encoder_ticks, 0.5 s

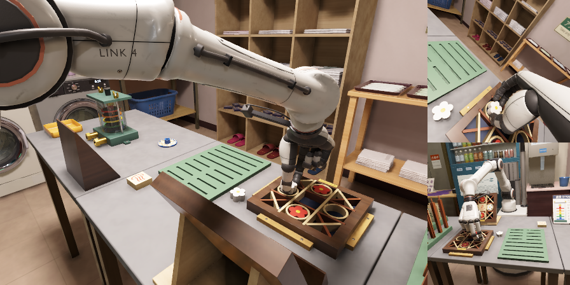R joints 12 30 80 15 49 -56, 771 -63 55, -4 5 -100, 96 27 -3, 29, tips 22 41 176, 34 93 178, 9 89 178, -14 61 79, -31 59 72. Torso joints 303. Base. Camera 237 -324 416, 64 65 -40, 71 -71 -2
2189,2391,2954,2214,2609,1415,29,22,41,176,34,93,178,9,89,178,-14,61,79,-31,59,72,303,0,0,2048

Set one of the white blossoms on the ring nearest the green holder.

2177,2361,3012,2236,2526,1416,14,23,47,175,33,88,177,9,88,178,-15,61,79,-31,59,72,303,0,0,2048
